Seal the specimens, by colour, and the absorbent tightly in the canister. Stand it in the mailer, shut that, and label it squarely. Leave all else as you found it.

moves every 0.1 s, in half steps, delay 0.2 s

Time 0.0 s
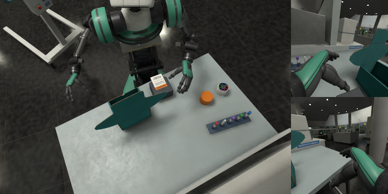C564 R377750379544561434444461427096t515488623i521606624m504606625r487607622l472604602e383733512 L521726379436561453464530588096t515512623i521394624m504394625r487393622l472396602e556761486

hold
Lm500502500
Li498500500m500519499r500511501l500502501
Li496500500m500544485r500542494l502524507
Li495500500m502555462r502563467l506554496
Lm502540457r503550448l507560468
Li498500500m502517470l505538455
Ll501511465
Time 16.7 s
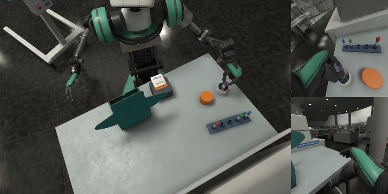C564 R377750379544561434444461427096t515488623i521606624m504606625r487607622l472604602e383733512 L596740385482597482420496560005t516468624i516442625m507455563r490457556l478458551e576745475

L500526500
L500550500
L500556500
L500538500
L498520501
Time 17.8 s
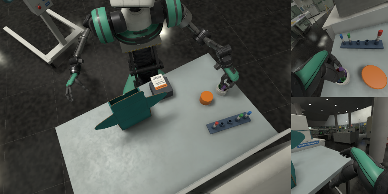C564 R377750379544561434444461427096t515488623i521606624m504606625r487607622l472604602e383733512 L596751385482597482420496560005t516468624i516442625m507455563r490457556l478458551e573749480

Lt500501500
Lt500502500i500498500
Lt500502500i499498500
Lt500503500i499497500
Lt500501500i499496500m500501503r500502502l500501502
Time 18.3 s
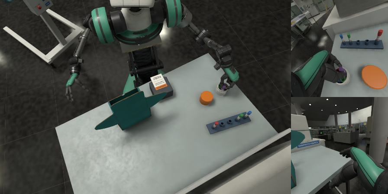C564 R377750379544561434444461427096t515488623i521606624m504606625r487607622l472604602e383733512 L596751385482597482420496560008t515470624i516440626m507455563r490457556l478458551e573749480

Lt500499500r500501504l500501503
Lt500499500m500501507r500503505l501502505
L500494500m500501504r500501506l501501503
L500468500r500500504l501502503
L504444492500498500500m499500502r500499503l501501503
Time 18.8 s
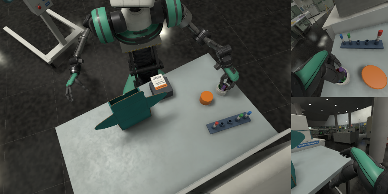C564 R377750379544561434444461427096t515488623i521606624m504606625r487607622l472604602e383733512 L596751385482597482420496560011t515471624i515435626m507456567r490459560l478459554e573749480

L525448456500488500500r500500502
L550470416499478498500m500500502r500500502l500500502
L566482394497474497500m500500502
L569484389497474497500m500500502r500500501l500500501
L567484389497472497500m500500502
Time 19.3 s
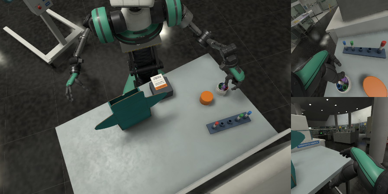C564 R377750379544561434444461427096t515488623i521606624m504606625r487607622l472604602e383733512 L601741376484597481415496553011t515471624i515435626m506457571r490459565l479461559e577743468

L564486395496470495500m500500502
L551500413496476495500m500500502
L538512437497486497500
L520514466
hold
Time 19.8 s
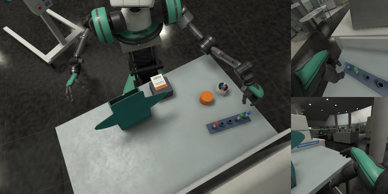C564 R377750379544561434444461427096t515488623i521606624m504606625r487607622l472604602e383733512 L617738350490597477405499533011t515471624i515435626m506457574r490459566l479461559e573727443

hold
L500500500499498498500
hold
hold
L508522497t500502500i500498499
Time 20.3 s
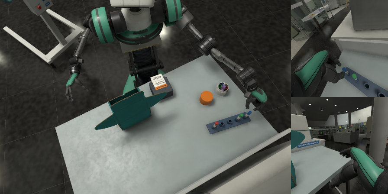C564 R377750379544561434444461427096t515488623i521606624m504606625r487607622l472604602e383733512 L620740345492597476405500530011t515471624i515435626m506457574r490459566l479461559e572724440

L513542494t500504500i500496499
L508550493t500504500i500496500
L502540493
L499522496
hold
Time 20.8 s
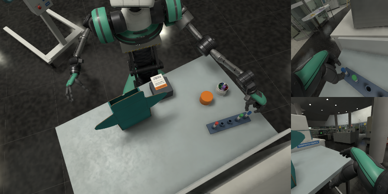C564 R377750379544561434444461427096t515488623i521606624m504606625r487607622l472604602e383733512 L622747344492597476404500530015t515475624i515432625m506457574r490459566l479461559e571725440

L500500500
hold
Lt500497500i500503500
Lt500495500i500505500
Li500506500
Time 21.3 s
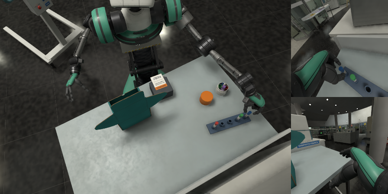C564 R377750379544561434444461427096t515488623i521606624m504606625r487607622l472604602e383733512 L622750344492597476404500529017t515475624i515431626m506457574r490459566l479461559e571726440

Lt500496500i500506500
Lt500496500i501506500
Li501506500
Lt500496500i501506500
Lt500498500i500504499
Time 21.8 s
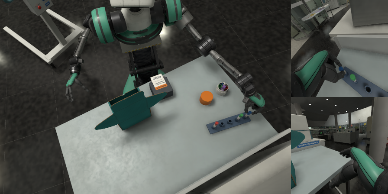C564 R377750379544561434444461427096t515488623i521606624m504606625r487607622l472604602e383733512 L622750343492597476404500529007t515469624i515439626m506457574r490459566l479461559e571726440

Lt501493498i501507497m500500498r500500498l500500499
Lt501489496i502510495m500500497r500500497l501500497
L500496500t501488496i502510496m500500497
L500478500t501488497i502511497m500500497r500500497l501499497
L500458500m500500497r500500497
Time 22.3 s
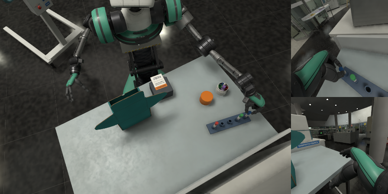C564 R377750379544561434444461427096t515488623i521606624m504606625r487607622l472604602e383733512 L622750343492597476404500529004t515468624i516442625m506457573r490459564l479461558e571726440

L500438500m500500497l500500498
L496428508500502500500i501512496m500500497r500500497l500500498
L483436545500512500500
L468454587500520500500m500500497r500499497l500499498e537548574
L457468611500526500500
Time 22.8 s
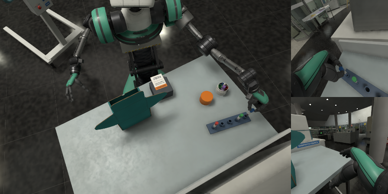C564 R377750379544561434444461427096t515488623i521606624m504606625r487607622l472604602e383733512 L621738344492597476405500530004t515467624i516441626m507456568r490460560l479460554e572722438

L454468614501528502500m500500497r500499498l500499498
L454468614501530502500
L456470609503530501500
L462482590503524501500m500499499r499499499l500499499
L472496568503516503500
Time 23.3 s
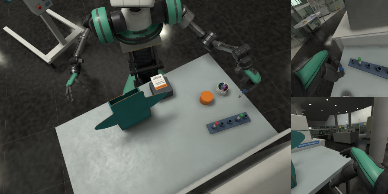C564 R377750379544561434444461427096t515488623i521606624m504606625r487607622l472604602e383733512 L611728370488596476413501549004t515467624i516441626m507456564r490458557l478459552e580734459

L485504537
hold
hold
L500500500
L497500505
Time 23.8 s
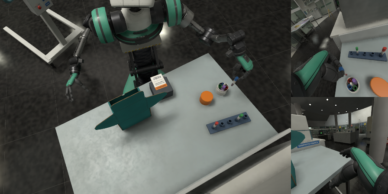C564 R377750379544561434444461427096t515488623i521606624m504606625r487607622l472604602e383733512 L605726384485597479419500559004t515467624i516441626m507455563r490458556l478458551e581739470

L484502522500502500500
L471506541498506501500
L467514547
L471526539500504500500
L482542523
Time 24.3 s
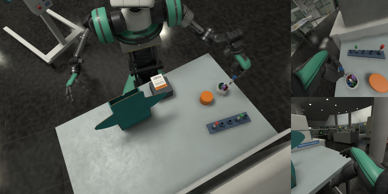C564 R377750379544561434444461427096t515488623i521606624m504606625r487607622l472604602e383733512 L602727389484597479420500561004t515467624i516441626m507455563r490458556l478458551e580741473

L494550508
L500542500
L502528499
L500518500
L500516500
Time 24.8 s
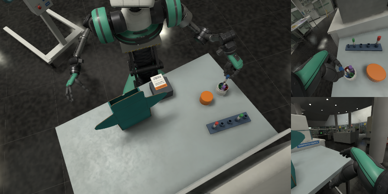C564 R377750379544561434444461427096t515488623i521606624m504606625r487607622l472604602e383733512 L598737394484597479422500562004t515467624i516441626m507455563r490458556l478458551e575748481

L500510500
L500504500
hold
hold
L500526500
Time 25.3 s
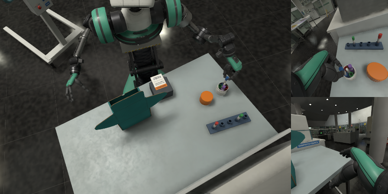C564 R377750379544561434444461427096t515488623i521606624m504606625r487607622l472604602e383733512 L598740394484597479422500562004t515467624i516441626m507455563r490458556l478458551e573749483

L500550500
L500554500
L500540500
L500522500
hold
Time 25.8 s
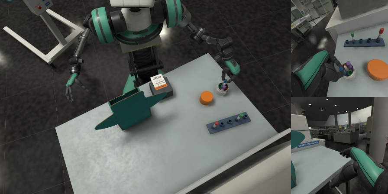C564 R377750379544561434444461427096t515488623i521606624m504606625r487607622l472604602e383733512 L598749394484597480422500562004t515467624i516441626m507455563r490458556l478458551e570752486

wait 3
Lt501491497i501509497r500499500
Lt500497499i500503499r500499500
Lt500501500i500499500r500501500
Lt500501500i500499500r500501500
Lt500502500i500498500
Lt500502500i500498500
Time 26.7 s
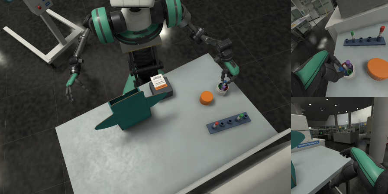C564 R377750379544561434444461427096t515488623i521606624m504606625r487607622l472604602e383733512 L598751394484597480422500562006t515469624i516440626m507455563r490458556l478458551e569753487

Lt500504500i499496500
Lt500502500i499496500m500500502r500501502l500501502
Lt501500500m500503504r500501504l500501503
Lt500499500m500501507l501502506
L500494500m500500504r500501506l501501503
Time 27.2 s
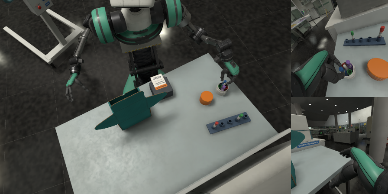C564 R377750379544561434444461427096t515488623i521606624m504606625r487607622l472604602e383733512 L598751394484597480422500562012t515472624i515435626m507456564r490459557l478459552e569753487

L500468500m500500503
L502444493m500500502r500500504l500500502
L508450455500492500500r500500502l500500503
L517472412500482500500m499500502r500500502l500500502
L522484387500476500500m499500502l500500502
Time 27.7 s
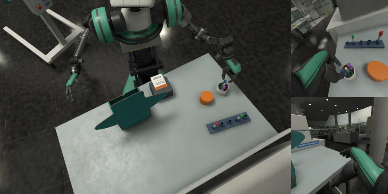C564 R377750379544561434444461427096t515488623i521606624m504606625r487607622l472604602e383733512 L599743393484597479421500562011t515472624i515434626m507457570r490460564l478460557e572751484

L522486383500476500500m500500502
L522486383499476498500m500499502
L523486385499476498500l501501501
L522488383499474498500
L520492388499472498500m500500501
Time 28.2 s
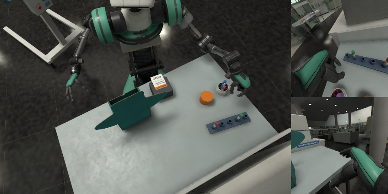C564 R377750379544561434444461427096t515488623i521606624m504606625r487607622l472604602e383733512 L605739364488597477411499545011t515472624i515434626m506457573r490460566l478460559e575741459

L514504409499480498500
L509516438499490498500
L505516469
hold
hold
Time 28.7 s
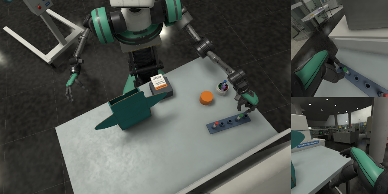C564 R377750379544561434444461427096t515488623i521606624m504606625r487607622l472604602e383733512 L609740342492597477405499530011t515472624i515434626m506457574r490460566l479461560e568727437

hold
L506522498t500502500i500499499
L509542497t500504500i500496499
L507550496i500496500
L503540495
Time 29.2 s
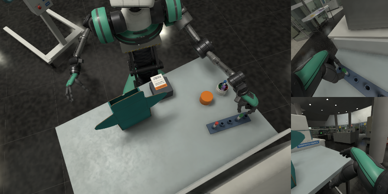C564 R377750379544561434444461427096t515488623i521606624m504606625r487607622l472604602e383733512 L610743341492597476405500530012t515472624i515434625m506457574r490460566l479461560e567727437

L499524496
hold
hold
hold
Lt500494500i500506500
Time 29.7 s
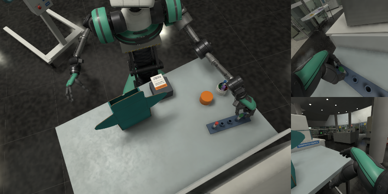C564 R377750379544561434444461427096t515488623i521606624m504606625r487607622l472604602e383733512 L610750340492597476405500530017t515475624i515431626m506457574r490460566l479461560e566729438

hold
Lt500494500i500506500
Lt500495500i501506500
Lt500496500i501506500
Lt500496500i501506500
Lt500497499i500504499
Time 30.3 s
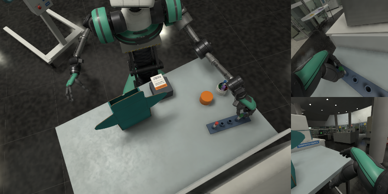C564 R377750379544561434444461427096t515488623i521606624m504606625r487607622l472604602e383733512 L610750340492597476405500530006t515468625i516438626m506457574r490460566l479461560e566729438

Lt501493497i501507497m500500498r500500498l500500498
Lt501488496i501511496m500500497r500500497
Li502511496m500500497r500500497l501500497
L500488500m500500497r500500497
L500470500i502511496m500500497r500500497l501499497
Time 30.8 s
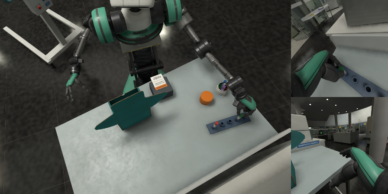C564 R377750379544561434444461427096t515488623i521606624m504606625r487607622l472604602e383733512 L610750340492597476405500530004t515467624i516441626m506456572r490460564l479461558e566729438

L500446500m500500497r500500497
L500430500m500500497r500500497l500500498
L497434511500514500500m500500497r500499497l500500498
L489458531500536500500e530510534
L484478547500554500500m500500497r500499498l500499498
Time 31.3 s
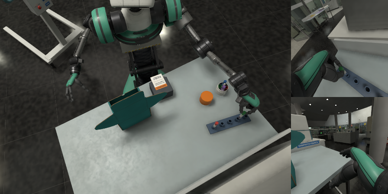C564 R377750379544561434444461427096t515488623i521606624m504606625r487607622l472604602e383733512 L610738340492597476405500531004t515467624i516441625m507456568r490460560l479461554e567725436

L483482552498562501500
L482482552499564503500
L482484552501564502500m500499498r499499499l500499499
L479484551501564502500
L481484551501564502500
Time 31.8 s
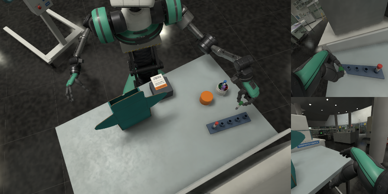C564 R377750379544561434444461427096t515488623i521606624m504606625r487607622l472604602e383733512 L606732352482597482430501572004t515467624i516441625m507456564r490459557l479459552e575730447

L481482551501564502500t502488497r500498499
L481482551501564502500
L482484548501564502500
L483488544501562502500
L485488539501562502500
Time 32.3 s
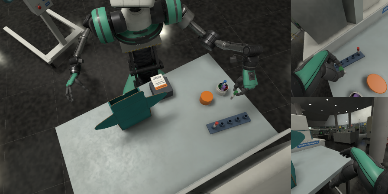C564 R377750379544561434444461427096t515488623i521606624m504606625r487607622l472604602e383733512 L600728366476597495479500598004t515467624i516441625m507455563r490457556l478459551e580730454

L485490532501564502500
L485494532501552502500e514478504
L487500536501530502500e519492532
L490504533e518502536
L494502519e507504521
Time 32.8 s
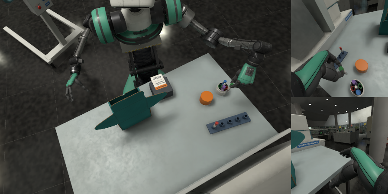C564 R377750379544561434444461427096t515488623i521606624m504606625r487607622l472604602e383733512 L596726376476597507529500596004t515467624i516441625m507455563r490457556l478459551e583725455

Le502502506
L499500498500502500500
hold
hold
hold
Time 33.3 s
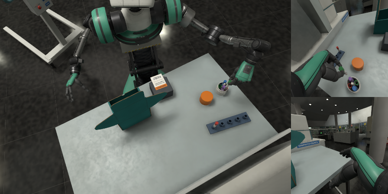C564 R377750379544561434444461427096t515488623i521606624m504606625r487607622l472604602e383733512 L595727379476597508532500595004t515467624i516441625m507455563r490457556l478459551e585725459

L494500527500498500500e513504538
L487504551e519512565
L485514562501498497500
L486524553
L493538530
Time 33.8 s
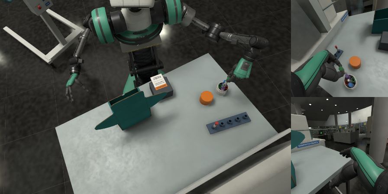C564 R377750379544561434444461427096t515488623i521606624m504606625r487607622l472604602e383733512 L593727385477597508531500595004t515467624i516441625m507455563r490457556l478459551e587726466

L499550509
L500544500
L500528500
L498518501
L498516501
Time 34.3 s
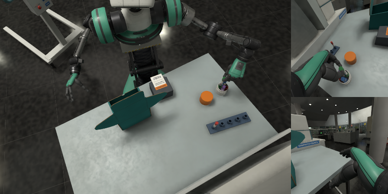C564 R377750379544561434444461427096t515488623i521606624m504606625r487607622l472604602e383733512 L592737391477597508531499595004t515467624i516441625m507455563r490457556l478459551e587732476

L500510500
hold
hold
hold
L500524500
